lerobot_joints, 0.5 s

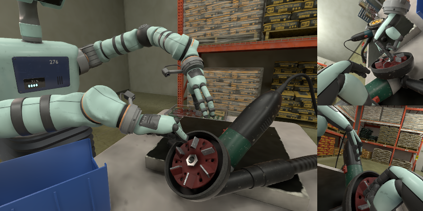R joints 77 33 -60 77 37 -40 98, 702 28 880, 27 60 -75, 95 -3 32, 0, tips 18 37 67, 14 43 105, 5 37 63. L joints 114 49 -110 67 139 -31 -26, 716 123 932, 25 3 -97, -57 81 -12, 81, tips 13 11 103, 18 -89 104, 3 -90 105. Torso joints 166. Camera 857 -287 1066, -54 79 -27, 83 56 -3
{"right_j1.pos": 77.1, "right_j2.pos": 32.9, "right_j3.pos": -59.9, "right_j4.pos": 76.9, "right_j5.pos": 36.6, "right_j6.pos": -40.5, "right_j7.pos": 98.3, "right_grip.pos": 0, "right_thumb_x.pos": 17.7, "right_thumb_y.pos": 37.0, "right_thumb_z.pos": 67.4, "right_index_x.pos": 14.0, "right_index_y.pos": 43.0, "right_index_z.pos": 105.4, "right_middle_x.pos": 5.4, "right_middle_y.pos": 36.6, "right_middle_z.pos": 62.6, "left_j1.pos": 114.1, "left_j2.pos": 49.1, "left_j3.pos": -109.7, "left_j4.pos": 66.8, "left_j5.pos": 138.9, "left_j6.pos": -31.5, "left_j7.pos": -26.0, "left_grip.pos": 100, "left_thumb_x.pos": 12.7, "left_thumb_y.pos": 10.7, "left_thumb_z.pos": 103.2, "left_index_x.pos": 18.2, "left_index_y.pos": -88.9, "left_index_z.pos": 104.1, "left_middle_x.pos": 3.1, "left_middle_y.pos": -89.7, "left_middle_z.pos": 105.0, "t1.pos": 165.7}

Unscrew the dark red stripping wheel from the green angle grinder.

{"right_j1.pos": 76.9, "right_j2.pos": 32.4, "right_j3.pos": -60.2, "right_j4.pos": 76.3, "right_j5.pos": 36.4, "right_j6.pos": -40.0, "right_j7.pos": 98.1, "right_grip.pos": 0, "right_thumb_x.pos": 18.1, "right_thumb_y.pos": 37.5, "right_thumb_z.pos": 68.2, "right_index_x.pos": 14.0, "right_index_y.pos": 45.0, "right_index_z.pos": 105.4, "right_middle_x.pos": 5.7, "right_middle_y.pos": 36.5, "right_middle_z.pos": 62.6, "left_j1.pos": 113.7, "left_j2.pos": 39.9, "left_j3.pos": -112.3, "left_j4.pos": 53.7, "left_j5.pos": 136.8, "left_j6.pos": -28.7, "left_j7.pos": -7.0, "left_grip.pos": 100, "left_thumb_x.pos": 12.7, "left_thumb_y.pos": 10.8, "left_thumb_z.pos": 103.4, "left_index_x.pos": 18.1, "left_index_y.pos": -89.1, "left_index_z.pos": 104.1, "left_middle_x.pos": 3.2, "left_middle_y.pos": -89.9, "left_middle_z.pos": 104.6, "t1.pos": 167.3}
